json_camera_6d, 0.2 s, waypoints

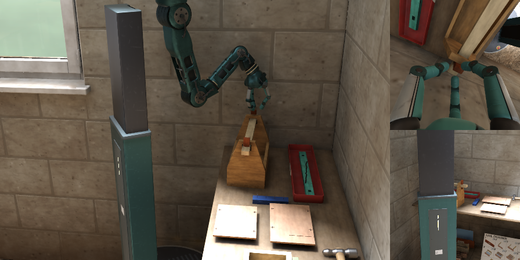R 268 -105 2024, 6 93 37, -97 -3 23, 29, tips 0 -23 152, 20 12 152, -20 12 153. Base. Camera 921, -1 -92 -38
{"arm": {"position": [0.268, -0.105, 2.024], "rotation": [-0.223, 0.378, -0.898, -0.973, -0.029, 0.229], "gripper": 0.029, "thumb": [0.000, -0.023, 0.152], "index": [0.020, 0.012, 0.152], "middle": [-0.020, 0.012, 0.153]}, "base": [0.000, 0.000, 0.000]}

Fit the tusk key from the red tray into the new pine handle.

{"arm": {"position": [0.270, -0.122, 2.005], "rotation": [-0.245, 0.423, -0.872, -0.959, 0.026, 0.282], "gripper": 0.041, "thumb": [0.000, -0.032, 0.152], "index": [0.027, 0.016, 0.152], "middle": [-0.027, 0.016, 0.153]}, "base": [0.000, 0.000, 0.000]}
